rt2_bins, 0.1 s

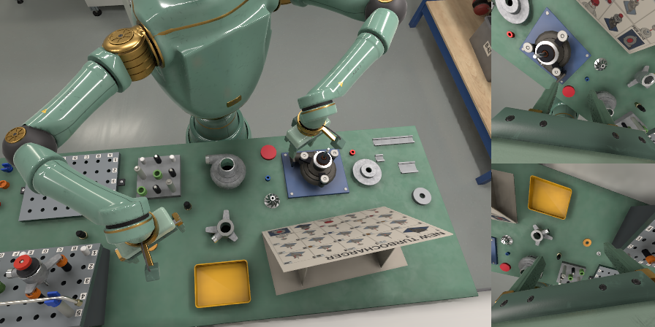R 461 -421 285, 0 0 -100, 0 -100 0, 110. L 441 34 217, 0 0 -100, 1 -100 0, 56. Base. Camera 683 -345 1014, -33 25 -91, 58 81 1

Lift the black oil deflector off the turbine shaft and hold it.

0 128 128 128 128 128 128 0 136 144 130 128 128 128 126 128 128 128
